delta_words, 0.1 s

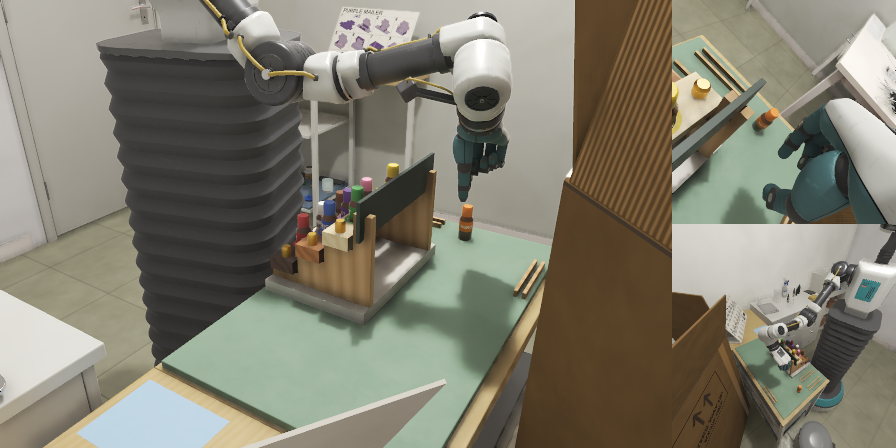R 207 346 851, -1 100 0, 33 0 95, 16, tips 15 25 124, 15 69 126, 6 43 74, -10 41 66, -22 40 59. Base. Camera 513, 0 43 90, 100 0 0

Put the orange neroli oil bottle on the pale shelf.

R right 23 down 26 away 47 tipaway 0 close 1t500500500i500500500m500500500r500500500l500500499 B500500500
